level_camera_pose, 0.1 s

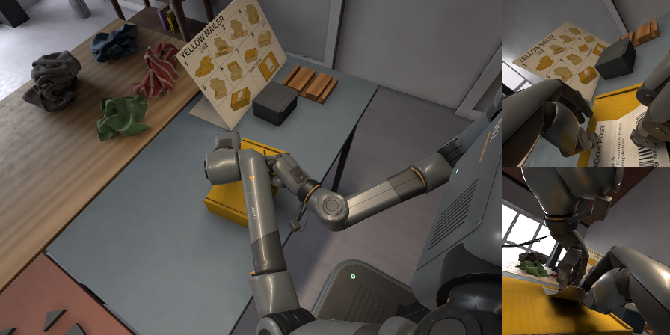R -35 687 442, -64 60 48, -26 -76 60, 0, tips 17 40 124, 24 51 125, 6 44 67, -13 41 60. L -112 699 504, -3 97 23, 9 23 -97, 25, tips 17 -27 123, 25 -68 125, 6 -68 125, -15 -69 121. Base. Camera 794, -8 83 55, 100 10 0
R491672361436560548474424560000t500500500i500500500m500500500r500500500 L472675376497597523509523403025t500500500i500500500m500500500r500500500 B500500500

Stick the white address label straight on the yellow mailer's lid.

R491671361436560548474425560000t500498500i500501500m500500501r500500501 L472677376497597523509523403028t500502501m500500501r499499500
